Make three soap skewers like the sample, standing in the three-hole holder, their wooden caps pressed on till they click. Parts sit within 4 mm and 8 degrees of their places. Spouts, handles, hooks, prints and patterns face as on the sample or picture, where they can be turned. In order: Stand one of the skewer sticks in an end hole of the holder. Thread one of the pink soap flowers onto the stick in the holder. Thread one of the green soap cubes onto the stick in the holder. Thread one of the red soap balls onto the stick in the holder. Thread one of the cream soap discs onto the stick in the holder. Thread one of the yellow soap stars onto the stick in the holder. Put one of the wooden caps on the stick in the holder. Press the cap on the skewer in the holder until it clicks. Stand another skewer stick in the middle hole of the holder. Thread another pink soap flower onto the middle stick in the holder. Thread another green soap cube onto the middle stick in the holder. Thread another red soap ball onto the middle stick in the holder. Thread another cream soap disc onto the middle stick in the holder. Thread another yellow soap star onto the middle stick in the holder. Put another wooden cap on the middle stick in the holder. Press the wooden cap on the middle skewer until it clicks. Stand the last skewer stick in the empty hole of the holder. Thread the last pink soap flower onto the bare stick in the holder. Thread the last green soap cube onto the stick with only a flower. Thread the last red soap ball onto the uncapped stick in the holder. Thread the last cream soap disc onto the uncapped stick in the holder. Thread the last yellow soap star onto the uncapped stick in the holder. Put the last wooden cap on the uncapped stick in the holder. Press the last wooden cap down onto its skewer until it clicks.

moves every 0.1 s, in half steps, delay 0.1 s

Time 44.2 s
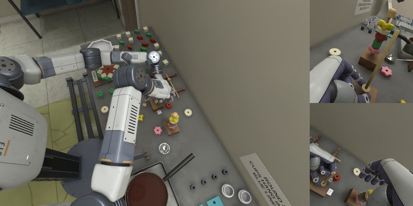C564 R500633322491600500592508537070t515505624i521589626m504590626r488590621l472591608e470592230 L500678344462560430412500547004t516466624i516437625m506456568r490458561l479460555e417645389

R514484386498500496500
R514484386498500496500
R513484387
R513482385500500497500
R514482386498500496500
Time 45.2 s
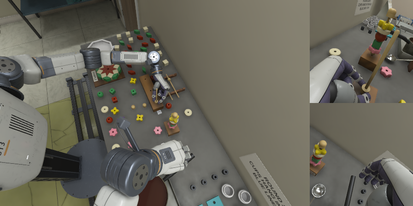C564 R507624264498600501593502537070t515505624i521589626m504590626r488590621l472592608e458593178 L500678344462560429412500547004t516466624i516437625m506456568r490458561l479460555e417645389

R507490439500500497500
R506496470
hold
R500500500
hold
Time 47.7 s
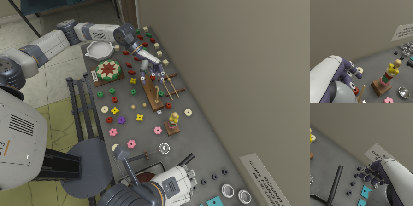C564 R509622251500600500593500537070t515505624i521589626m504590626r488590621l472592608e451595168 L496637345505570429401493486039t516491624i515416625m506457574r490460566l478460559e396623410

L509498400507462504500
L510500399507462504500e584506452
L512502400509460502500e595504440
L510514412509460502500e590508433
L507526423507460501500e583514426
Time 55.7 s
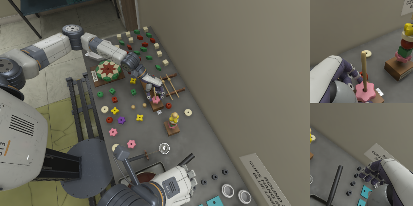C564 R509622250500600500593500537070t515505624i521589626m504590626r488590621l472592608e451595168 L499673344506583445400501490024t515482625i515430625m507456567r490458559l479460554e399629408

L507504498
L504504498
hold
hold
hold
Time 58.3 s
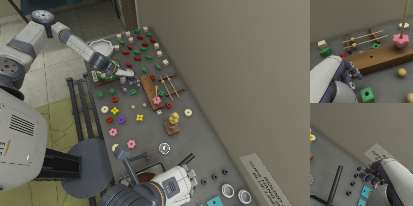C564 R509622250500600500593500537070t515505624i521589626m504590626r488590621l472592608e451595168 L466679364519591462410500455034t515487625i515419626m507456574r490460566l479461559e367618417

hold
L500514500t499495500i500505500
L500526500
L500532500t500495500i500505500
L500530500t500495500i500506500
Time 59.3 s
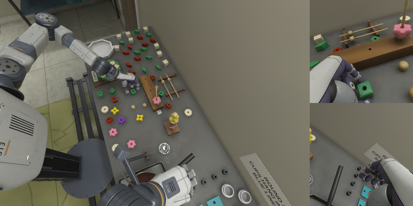C564 R509622250500600500593500537070t515505624i521589626m504590626r488590621l472592608e451595168 L466687364518591462410500456018t515477625i515431626m507456574r490460566l479461559e368621416

Lt500494500i501507500
Lt500496499i501505499
L500498500t501491497i502509497m500500498r500499498l500500499
L500480500t501487496i502513495m500500497r500500497l500500497
L501458499m500500497r500500497l501500497
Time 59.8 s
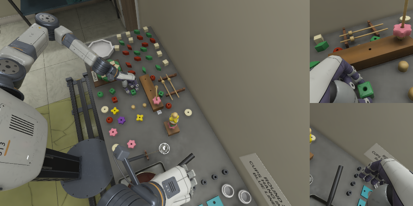C564 R509622250500600500593500537070t515505624i521589626m504590626r488590621l472592608e451595168 L466687364519591462410500456013t515474625i515436626m507456573r490460565l479461559e368621416

L507436498i501511497m500500497r500500497
L515426492m500500497r500500497l501499498e507476504
L535420485500502500500m500500497r500500497l500500498e530488500
L555420477500504500500e552506496
L569420471500506500500i502512496m500500497r500499497l500500498
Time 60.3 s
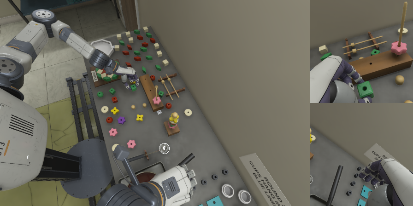C564 R509622250500600500593500537070t515505624i521589626m504590626r488590621l472592608e451595168 L469671363519591462410500456012t515473624i515436626m507456568r490460561l479460555e370617417

L575420468500506500500
L575420468m500500497r500499498l500499498
L572420468500504500500
L572420468500504500500m500499498r499499498l500499499
L569424471500504500500
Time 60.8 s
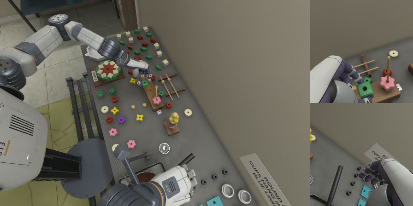C564 R509622250500600500593500537070t515505624i521589626m504590626r488590621l472592608e451595168 L487651355517591461408500460012t515473624i515436625m507456564r490459558l479460552e390620413

L557440476499504499500
L539458484m500500499r500498499l500499499
L518480492
hold
L500500500
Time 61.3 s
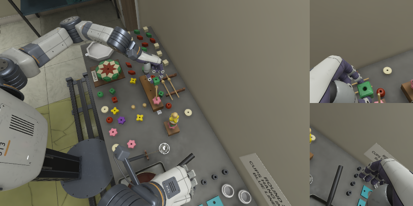C564 R509622250500600500593500537070t515505624i521589626m504590626r488590621l472592608e451595168 L500638350516590460407500462013t515473624i515436625m507455563r490457556l478458551e404618408

L500500500
hold
L500500492
L502504477
L503508467497498500500
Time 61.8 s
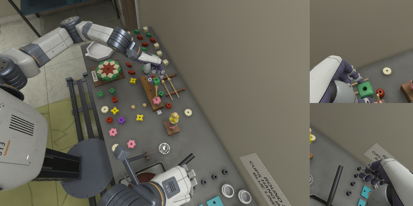C564 R509622250500600500593500537070t515505624i521589626m504590626r488590621l472592608e451595168 L500638349516590461407500462012t515473624i515436625m507455563r490457556l478458551e404619408

L501512469
L502514480
L500516492
L499518499e494500503
L499524501
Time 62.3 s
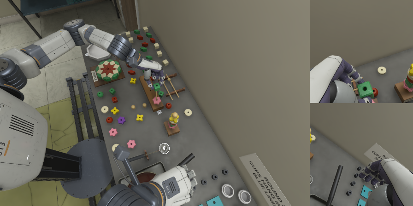C564 R509622250500600500593500537070t515505624i521589626m504590626r488590621l472592608e451595168 L500641343516590460408499461012t515473624i515436625m507455563r490457556l478458551e407620406

L499536501
L500554500
L500564500
L501570501
L501574501
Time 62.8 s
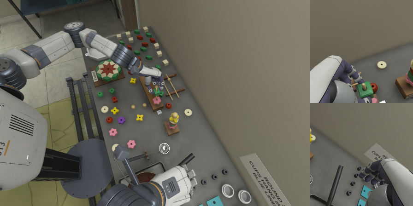C564 R509622250500600500593500537070t515505624i521589626m504590626r488590621l472592608e451595168 L500651344516590459408499461012t515473624i515436625m507455563r490457556l478458551e405624406

L501572499
L501560499
L500538500
L500520500
L500508500
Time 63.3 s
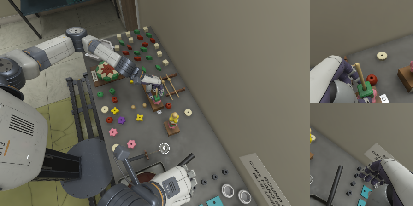C564 R509622250500600500593500537070t515505624i521589626m504590626r488590621l472592608e451595168 L500667344516590459408499461012t515473624i515436625m507455563r490457556l478458551e403630405

hold
hold
L500500500t501491498i501509498
L500502500t500497499i500503499
Lt500501500i500499500
L499500501t500503500i500497500
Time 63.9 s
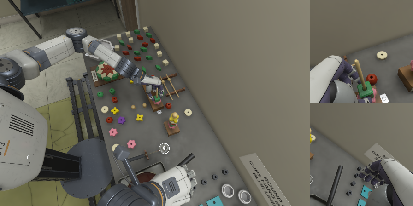C564 R509622250500600500593500537070t515505624i521589626m504590626r488590621l472592608e451595168 L500668344517590459408500461014t515474624i515435625m507455563r490457556l478458551e403631405

L492492515t500505500i500495500e492484509
L489484530500502500500t500517500i500482500m500501505r500502504l500502504
L491482546500508500500t500514500i500483500m500501506l500501503
L500488551500516500500m499500506r500502507l501502505
L514502550500526500500m499500506r500500504l500500503
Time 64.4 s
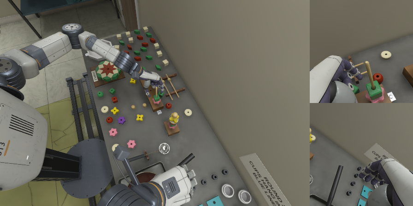C564 R509622250500600500593500537070t515505624i521589626m504590626r488590621l472592608e451595168 L498665350515590459406499465037t515489624i515418626m507456568r490459559l478459554e400627408

L526516545500534500500m500500505r500500504l500500503
L535524539500538500500m500501504r500500502l500500502
L536524532501538499500r500500502
L532522521501538499500r500500502l501500501
L530520508501538499500l501500501
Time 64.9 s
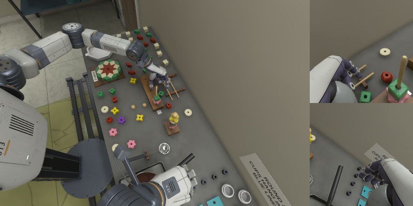C564 R509622250500600500593500537070t515505624i521589626m504590626r488590621l472592608e451595168 L504669359503590457400499490039t515491624i515416625m506457574r490459564l478460558e400627408

L528520493501538499500r500501501
L526520480501538499500l500501501
L524518468501538499500
L523518459500540500500
L524516452500540500500
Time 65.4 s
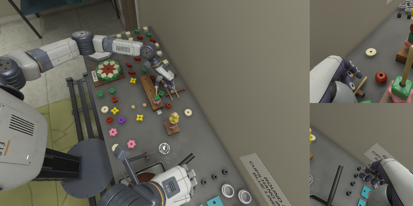C564 R509622251500600500593500537070t515505624i521589626m504590626r488590621l472592608e451595168 L511674357490590458403500523039t515491624i515416625m506457574r490460566l478461559e412631400

L524516449501538499500
L523516448503538500500
L520516451503536500500
L516512461501528499500
L511508473501520499500
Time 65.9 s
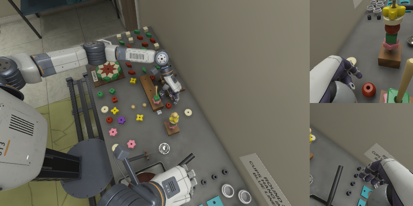C564 R509622250500600500593500537070t515505624i521589626m504590626r488590621l472592608e451595168 L516678345477590464416500554039t515491624i515416625m506457574r490460566l478461559e427633385

L505504486500510500500
hold
hold
hold
L500512500t500495500i500505500e500500500
L500526500e501504496
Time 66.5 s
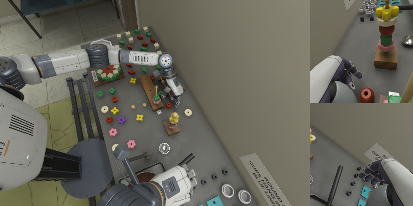C564 R509622251500600500593500537070t515505624i521589626m504590626r488590621l472592608e451595168 L517679341474591467421500561039t515491624i515416625m506457574r490460566l478461559e431633380

L500532500i500505500e501510493
L500530500t500496500i500505500e504510493
L500526500i500505500
L500520500t500496500i500505500
Lt500496500i500505500
